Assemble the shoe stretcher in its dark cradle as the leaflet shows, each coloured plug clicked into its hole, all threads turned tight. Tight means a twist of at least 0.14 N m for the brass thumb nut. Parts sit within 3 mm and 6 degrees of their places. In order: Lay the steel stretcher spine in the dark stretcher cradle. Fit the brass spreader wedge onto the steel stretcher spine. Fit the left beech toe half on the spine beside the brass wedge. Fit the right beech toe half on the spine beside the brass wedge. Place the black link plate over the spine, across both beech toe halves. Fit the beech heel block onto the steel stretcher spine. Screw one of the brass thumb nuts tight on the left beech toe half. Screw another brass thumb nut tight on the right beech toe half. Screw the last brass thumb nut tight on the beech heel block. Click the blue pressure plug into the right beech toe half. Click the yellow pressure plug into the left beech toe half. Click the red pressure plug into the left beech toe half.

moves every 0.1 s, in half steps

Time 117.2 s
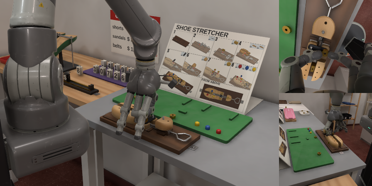C523 R506626490500600500448500414014t500479657i530614665m500516659r470616664e443482474

R500502500500604500500i500494504r500495504
R500502500500604500500r500493504
R500502500500596500500t500502499m500497499r500495503
R500502500500558500500t500501500i500501499m500499500r500501499
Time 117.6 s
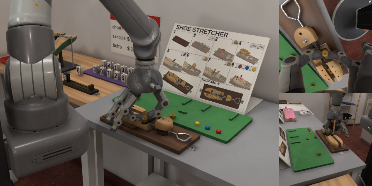C523 R506626490500600500403500475014t500479657i530609669m500517659r470609668e435488485

R501502498500510500500t500499500i500503498m500501500r500506496
R501502498500458500500t500498500m500502500
R501502498500418500500
R501500498500400500500t500498500
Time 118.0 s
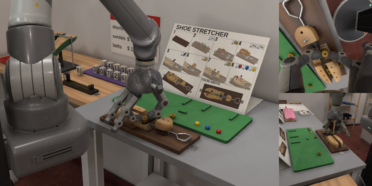C523 R506626490500600500412500453017t500478657i530612667m500518659r470615665e438486481

R501500498500396500500
R500500500500396500500
R500500500500398500500
R501498498500398500500i500502499m500501500r500502499
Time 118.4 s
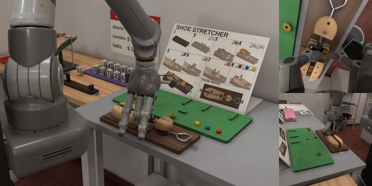C523 R506627490500600500473500404018t500477657i530612667m500518659r470615665e445482471

R503498499499398502500i500506496r500504497
R502500501499398502500t500501500r500504497
R502500501502406501500t500505501i500510491m500497501r500507494
R500500500502444501500m500496501
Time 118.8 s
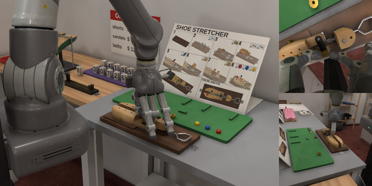C523 R507626490500600500547500412018t500478657i530618663m500519659r470620661e450480465

R498502499500490500500t500505501i500507494
R498504496498542499500t500501499i500502498m500500499r500501499
R498504496500584500500t500502498i500498502m500496497r500496503
R499504497500602500500i500493506r500493506
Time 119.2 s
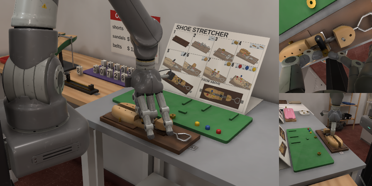C523 R506626490500600500526500403014t500479658i530623658m500517659r470623659e449480466

R501502498500606500500i500493505m500497499r500492506
R500502500498608499500i500493506m500498499r500492506
R500502500497608501500i500493505r500493505
R500502500500606500500r500493505
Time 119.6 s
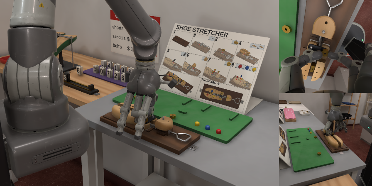C523 R506626490500600500449499414014t500479657i530616664m500516659r470614666e444482473

R500502500500606500500i500493505
R498500499500606500500t500503500i500495504m500497500
R500502500500600500500i500496503r500498501
R500502500500562500500
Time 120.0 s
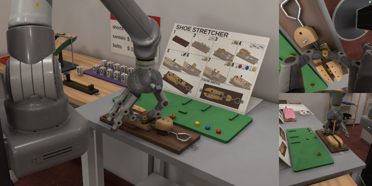C523 R506626490500600500403500474014t500479657i530609669m500516659r470609669e437488484

R501502498500522500500t500503499m500497499
hold
hold
R500500500500500500500
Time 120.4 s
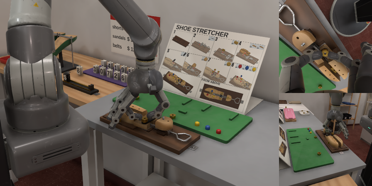C523 R506626490500600500401500483014t500480657i530608669m500517659r470608669e436488485

hold
hold
hold
R500500500500500500500
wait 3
R499502497
R499502497498492499500t500501500m500499500
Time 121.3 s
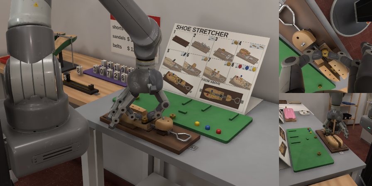C523 R506626490500600500402500482014t500480657i530608669m500516659r470608669e436488485

R500502496498456499500t500499500m500501500
R500502496500420500500t500497500m500503500
R499502497502402501500
R500502500500396500500
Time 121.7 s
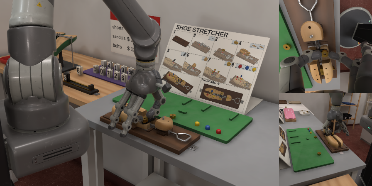C523 R506626489500600500430500429019t500477657i530608669m500519659r470608669e441484478

R500500500500396500500
R500500500500398500500
R501500498500398500500
R503500499500398500500
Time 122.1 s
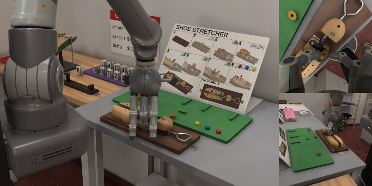C523 R507626489500600500502500400020t500476658i530608669m500519659r470608669e447481469

R502500501500398500500
R500500500499404502500t500501501i500517487m500497501r500517488
R500500500499442502500m500496501
R498502499500490500500t500501501i500514489
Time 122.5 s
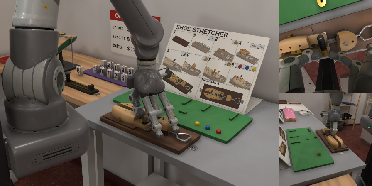C523 R507626490500600500554500416016t500477658i530622659m500517660r470622660e451480464

R497502498500544500500t500502500i500504497m500500499
R497504498500584500500t500504499i500496503m500498498r500499500
R498504499500600500500i500493506r500497503
R500502500500604500500t500504499i500493506m500497499r500496504
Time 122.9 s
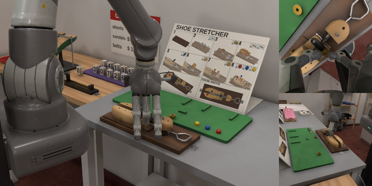C523 R506626490500600500497500400014t500479657i530619661m500516659r470619662e449480467

R501500498498606499500i500492506r500497502
R501502498498606499500
R501502498500606500500r500498501
R499502497500606500500i500495503e465524553
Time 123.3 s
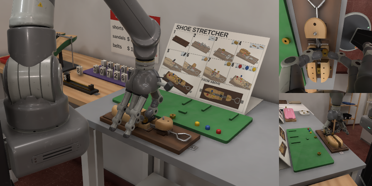C523 R506626490500600500426500433014t500479657i530612667m500516659r470611668e443483474

R501502498500606500500i500495503
R500502500500598500500t500502499i500497502m500498499r500504497
R500502500500560500500t500501500i500501499m500499500r500502498
R501502498500512500500t500499500i500504498m500501500r500501499e489512517
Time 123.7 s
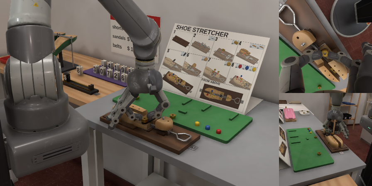C523 R506626490500600500402500482014t500479657i530610668m500516659r470609670e435488485

R499502497500460500500t500497500i500503498m500502500
R499502497500420500500
R501500498500400500500r500505497
R503500499500396500500m500501500
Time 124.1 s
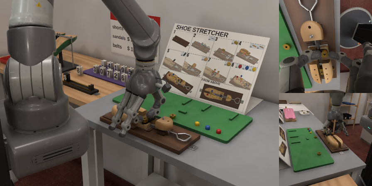C523 R506626489500600500430500428018t500477657i530612667m500518659r470607671e440485478

R500500500500398500500
R501500498500398500500
R503498499500398500500t500501500i500504497m500501500r500506496
R502500501499398502500
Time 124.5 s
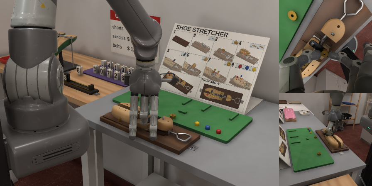C523 R507626489500600500502500400019t500476657i530614666m500519659r470612668e447481469

R500500500499398502500i500503498
R500500500500406500500t500505501i500510492m500497501r500512490
R500500500500444500500t500500501m500496501
R498502499500490500500
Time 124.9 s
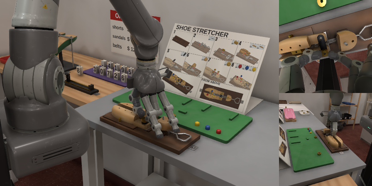C523 R507626490500600500554500416015t500478658i530623659m500517660r470622659e450480465

R498504496500542500500t500501499i500502498m500500499r500503497
R498504496500584500500t500503499i500496504m500498498r500498501
R498502499500602500500i500494505r500495505
R500502500500606500500t500504499i500492506m500497499r500492506
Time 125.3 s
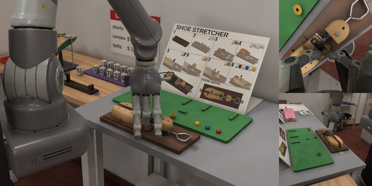C523 R506626489500600500496500400014t500479657i530620661m500516659r470621660e448480467

R501502498500606500500i500494505r500492506
R501502498498606499500i500492506r500492506
R501502498498606499500i500492505r500493505
R501502498500608500500i500496503r500494504e462526557
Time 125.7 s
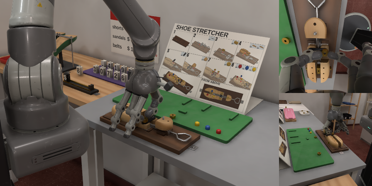C523 R506626490500600500426500433014t500479657i530610668m500516659r470611667e442483475

R501502498500608500500i500497502
R500502500500598500500t500503499m500498499
R501502498500560500500t500501500i500499501m500499500r500501499
R501502498500512500500t500499500m500501500r500502499
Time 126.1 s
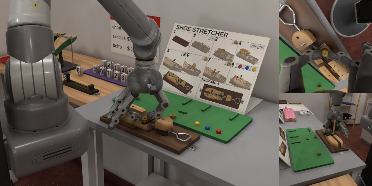C523 R506626490500600500402500481014t500479657i530610669m500516659r470609668e435489486

R501502498500460500500t500497500i500500499m500502500
R500502496500420500500
R501500498500402500500
R500498500500398500500m500501500
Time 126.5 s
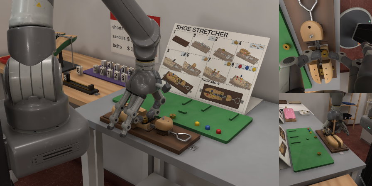C523 R506626489500600500430500429018t500476657i530609668m500518659r470611668e440485478

R500500500500398500500i500501500
R503500499500398500500i500503498m500502500r500503498
R503500499500398500500t500501500i500507496r500506496
R503498499500398500500r500506496
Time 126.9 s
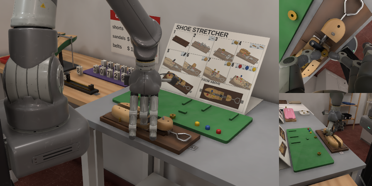C523 R507627489501600500502500400020t500476657i530614665m500519659r470615665e447481469

R500500500499398502500
R500500500499404502500
R502500501502442501500i500501499r500501499
R498502499500482500500t500500501
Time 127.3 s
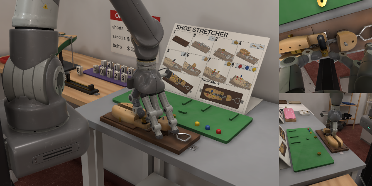C523 R507626490500600500555500416019t500477657i530617664m500520659r470617663e451480465

R498502499500498500500
hold
hold
R499502497498504499500i500507494m500497501r500507494
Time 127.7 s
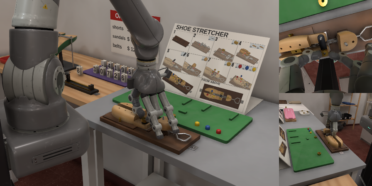C523 R507626490500600500555500417019t500478657i530618663m500520659r470618663e451480464

R499502497498512499500m500496501
R499504497500546500500
R500504500500582500500t500502500m500499499r500502498
R500502500498600499500t500505499i500497503m500496497r500496503
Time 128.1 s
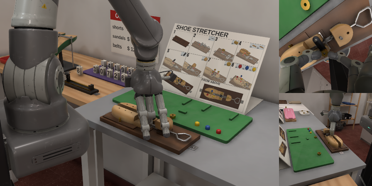C523 R507626489500600500516500401015t500478658i530624657m500516660r470624657e449480466

R500500500498606499500t500503499i500494505m500498498r500494505
R498502499500606500500t500504499m500497499
R498502499500604500500i500497502r500496504
R500502500500604500500i500498502
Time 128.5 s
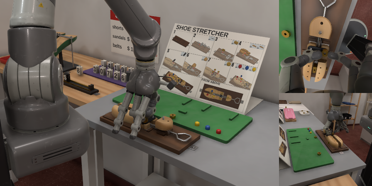C523 R506626490500600500440500420014t500479658i530618662m500516659r470619662e444482473

R500502500500604500500i500498501r500497502
R500502500500604500500r500501499
R500502500500596500500t500503499i500499500m500497499
R501502498500558500500t500501500i500502499m500499500r500502499
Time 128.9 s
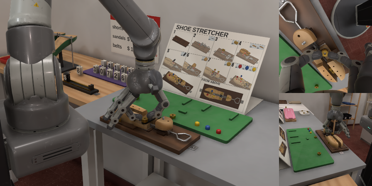C523 R506626490500600500402500480014t500479658i530616663m500516659r470619662e436488483

R501502498500510500500t500499500i500501500m500501500
R501502498499458502500t500497500i500502499m500502500
R501502498499424502500m500502500
R501500498500430500500
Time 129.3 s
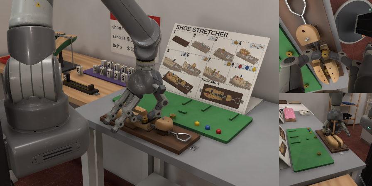C523 R506627490499600500414499448018t500477658i530619662m500518659r470618663e439486481

R501498498501452498500t500499500
R500500500500464500500m500501500r500501500
R500500500500466500500t500501500i500503497m500502500r500503497
R500500500500466500500i500504496r500504496
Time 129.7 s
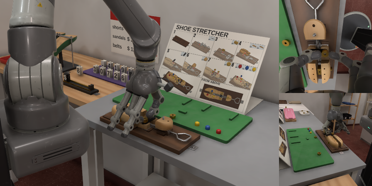C523 R507626489500600500433500426020t500477658i530620661m500519659r470619662e442484476

R498500499500462500500i500504496r500504496
R500500500500438500500i500504497m500501501r500505496
R503500499500410500500
R504500498500400500500
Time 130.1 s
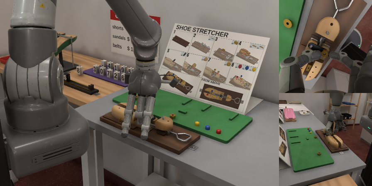C523 R507627489500600500482500402021t500477658i530625657m500521660r470621660e446482471

R502500501500398500500r500503497
R499500502499396502500r500502498
R498500499499404502500m500496500r500503497
R500500500500444500500i500500499m500495500
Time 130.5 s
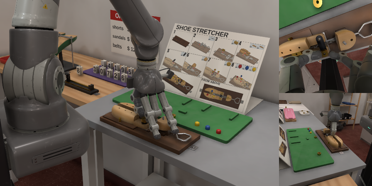C523 R507626490500600500552500415019t500477657i530624657m500519660r470621660e451480465

R497502498500492500500m500495500
R497504498500542500500t500502500m500498499r500503497
R497504498500582500500t500506497i500499500m500493495r500500499
R498502499500602500500t500510495i500498502m500486491r500497503
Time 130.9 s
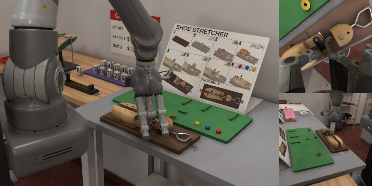C523 R507626489500600500516500401014t500478657i530618663m500515659r470619662e450480466

R500500500498604499500i500496503m500488492r500495504
R500500500498604499500t500511496i500496503m500486493r500495503
R500500500500604500500t500512495i500496503m500485492r500495504e471514543
R500500500500604500500i500494504m500484492r500493505
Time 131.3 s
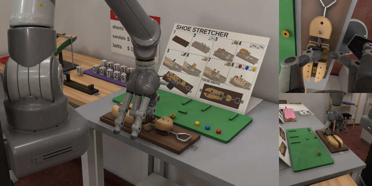C523 R506626490500600500440500420013t500479658i530614666m500516659r470614666e444482473

R501502498500604500500t500512494i500494504m500483490r500492505
R501502498500604500500t500511494i500494504m500484491r500495503
R501502498500596500500t500508496m500488494
R501502498500558500500t500503499i500501499m500496498r500503498
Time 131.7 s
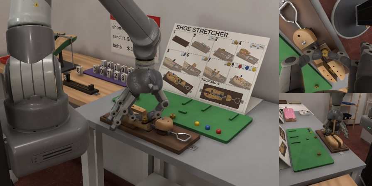C523 R506626490500600500402500480013t500480658i530607670m500516659r470607670e436488484

R501502498500510500500t500499500i500503498m500501500r500504498
R502502497499458502500t500498500m500502500
R500502496499424502500t500496500m500503500
R501502498500430500500
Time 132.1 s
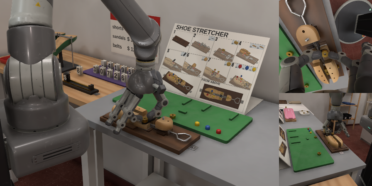C523 R506627489500600500414499449017t500478658i530611668m500518659r470612668e439486481

R500500500500452500500m500502500
R499498502500462500500t500499500i500503498r500503498
R500498500500466500500t500501500i500508494m500501500r500506495
R501500498500466500500i500511492
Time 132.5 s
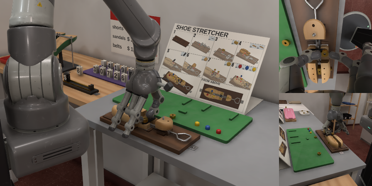C523 R507626489500600499433500426020t500476658i530615665m500520660r470613667e442484477

R500500500500462500500i500510492r500505496
R500500500500438500500i500507494r500506495
R501500498502410501500
R503500499502398501500r500512490
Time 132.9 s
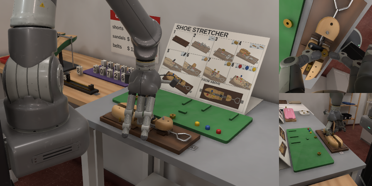C523 R507626489500600500482500402020t500477658i530623659m500520660r470614666e446481471

R503500499500398500500
R500500500500398500500
R500500500500404500500r500503497
R502500501500440500500
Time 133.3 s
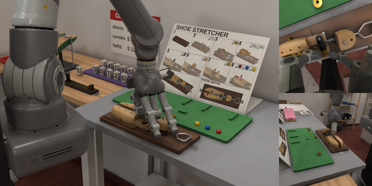C523 R507626490500600500552500415020t500477658i530623659m500520660r470624657e451480465

hold
hold
Ri500502498m500496500
hold
Rm500496500
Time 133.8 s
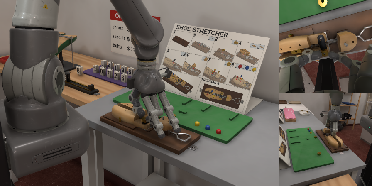C523 R507626490500600500555500417017t500477657i530623659m500517660r470624657e451479464

Rm500496500
Ri500502498m500496500
Rm500496500
Rt500505498i500501499m500493497r500498502
Rt500511495i500497502m500486492r500493506
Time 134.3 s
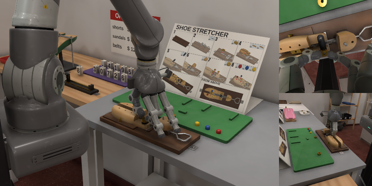C523 R507626490500600500555500417014t500477658i530622660m500515660r470624658e451479464

R498504499500506500500t500515492i500494505m500480487
R497504498500536500500i500492506r500492506
R497504498497568501500t500516492i500494505m500478486r500492506
R497504498497582501500i500495503r500492506
